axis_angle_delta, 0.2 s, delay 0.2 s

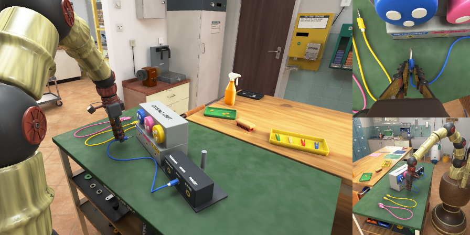R 481 429 55, 13 -2 -99, -31 -95 -2, 14. Base. Camera 56 -280 531, 68 60 -43, 67 -75 1

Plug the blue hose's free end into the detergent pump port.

position: 2.4 -0.8 0.0; rotation: -0.53 -0.61 0.59 0.8; gripper: 0.0
base: 0.0 0.0 0.0
